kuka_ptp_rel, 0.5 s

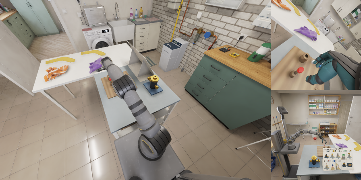R joints -16 49 -17 59 -3 39 25, 685 44 152, 0 -1 -100, 96 -27 0, 39, tips 13 13 105, 18 66 106, 4 63 105. Torso joints 577. Base. Head -26 50. Camera 9 125 695, 58 -28 -77, -44 -90 0

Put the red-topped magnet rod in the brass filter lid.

PTP_REL {A1 0.58, A2 2.30, A3 1.26, A4 -0.49, A5 0.27, A6 -2.25, A7 -1.70}
GRIP(32.7)
SET_thumb({thumb_x 0.2, thumb_y 4.5, thumb_z -0.7})
SET_index({index_x 0.0, index_y -2.3, index_z 0.0})
SET_middle({middle_x 0.0, middle_y -0.9, middle_z 0.0})
